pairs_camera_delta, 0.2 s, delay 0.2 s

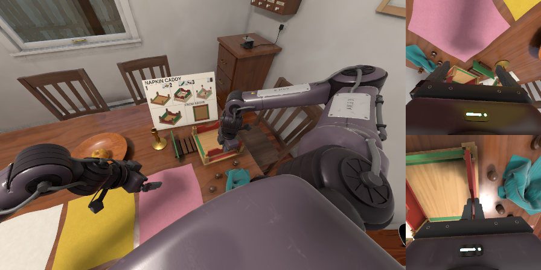R 112 71 688, 0 61 79, 34 75 -58, 5. L -208 151 501, 23 28 93, -83 -44 34, 110. Base. Head -33 52. Camera 673, 0 -61 -79

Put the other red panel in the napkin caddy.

R: position x=+0 y=+6 z=+8 rotation rx=+0.0 ry=+0.0 rz=+0.0 grip=-5 | L: position x=+0 y=+0 z=+0 rotation rx=-0.1 ry=+0.1 rz=+0.0 | base forward=+0 left=+0 turn_left=+0.0
